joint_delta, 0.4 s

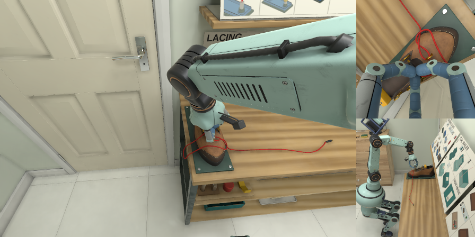R joints -27 -6 109 -33 66 -65, 407 68 924, 22 -34 -91, -22 89 -39, 2, tips 0 -7 131, 8 4 133, -9 4 133. Torso joints 60. Base. Head -5 46. Camera 91 203 1305, 70 -6 -72, -8 -100 0

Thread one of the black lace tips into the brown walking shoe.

R535496510518467466498t500500500i496499498m504499498 B500500500 E499500
